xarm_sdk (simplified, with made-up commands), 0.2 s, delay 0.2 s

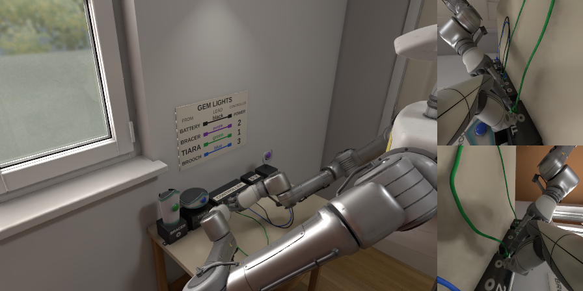R 640 -27 57, 81 -4 -58, 5 100 0, 1, tips 16 38 135, 17 62 136, 7 49 68, -11 47 60. L 656 88 57, 80 -13 -58, 17 99 0, 1, tips 16 -38 134, 18 -61 136, 7 -49 68, -11 -47 60. Base. Camera 68 752 777, 58 -71 -41, -78 -63 -1
right.set_servo_cartesian([640.4, -27.0, 57.2, 180.0, 54.3, 177.3])
right.set_gripper_position(10)
right.move_thumb(16.5, 38.3, 134.7)
right.move_index(17.1, 62.1, 135.8)
right.move_middle(7.3, 49.2, 67.5)
right.move_ring(-11.2, 47.2, 60.2)
left.set_servo_cartesian([656.3, 87.7, 56.6, 179.9, 54.5, 170.4])
left.set_gripper_position(10)
left.move_thumb(16.4, -37.7, 134.0)
left.move_index(18.0, -61.5, 135.8)
left.move_middle(7.1, -48.7, 67.6)
left.move_ring(-11.0, -47.2, 60.2)
base.move(0.0, 0.0, 0.0)

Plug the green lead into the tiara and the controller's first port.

right.set_servo_cartesian([644.7, -26.9, 44.9, 180.5, 52.7, 178.9])
right.set_gripper_position(0)
right.move_thumb(17.7, 56.4, 128.5)
right.move_index(20.1, 45.0, 129.6)
right.move_middle(7.3, 49.2, 67.7)
right.move_ring(-11.2, 47.1, 60.2)
left.set_servo_cartesian([660.7, 87.4, 43.4, 179.6, 54.0, 169.6])
left.set_gripper_position(0)
left.move_thumb(18.6, -53.8, 128.7)
left.move_index(20.4, -44.4, 129.0)
left.move_middle(7.0, -48.7, 67.3)
left.move_ring(-11.0, -47.2, 60.3)
base.move(0.1, 0.0, 0.0)
